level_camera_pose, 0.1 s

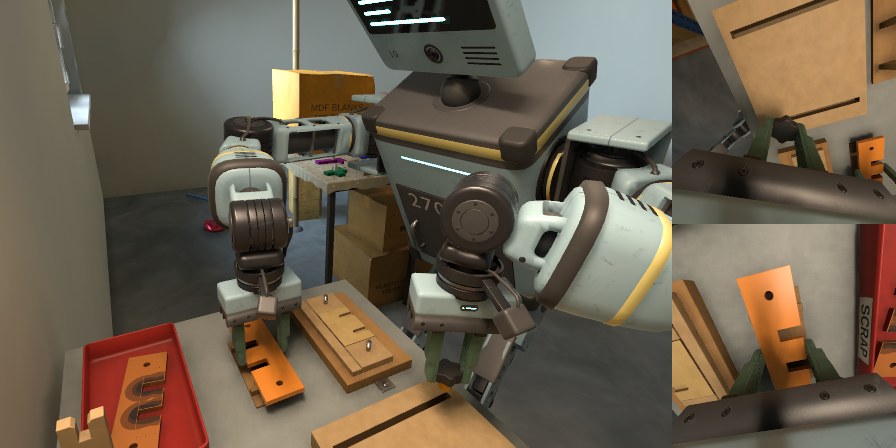R -98 418 491, -1 100 0, -87 -1 -49, 55. L 149 345 378, -1 100 0, -100 -1 1, 30. Base. Camera 453, 1 38 92, 100 -4 0
R475604373499600500413499451055 L537586345499600500400499501030 B500500500

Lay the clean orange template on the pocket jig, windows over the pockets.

R476598373499600500415499448044 L537586345499600500400499501021
